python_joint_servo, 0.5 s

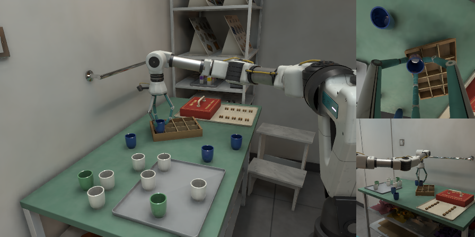R joints 86 53 -65 61 -104 101 -65, 656 -433 83, 0 0 -100, -34 -94 0, 41, tips 0 -28 198, 23 14 199, -23 14 199. Torso joints 267. Base. Camera 295 627 548, 23 -90 -37, -97 -24 -3
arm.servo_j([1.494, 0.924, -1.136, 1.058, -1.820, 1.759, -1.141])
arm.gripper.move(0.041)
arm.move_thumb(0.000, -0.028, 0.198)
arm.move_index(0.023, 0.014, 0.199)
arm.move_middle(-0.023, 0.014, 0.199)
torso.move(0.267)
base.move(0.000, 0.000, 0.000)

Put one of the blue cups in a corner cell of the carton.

arm.servo_j([1.445, 0.927, -1.141, 1.059, -1.820, 1.704, -1.140])
arm.gripper.move(0.044)
arm.move_thumb(0.000, -0.029, 0.198)
arm.move_index(0.024, 0.015, 0.199)
arm.move_middle(-0.024, 0.014, 0.199)
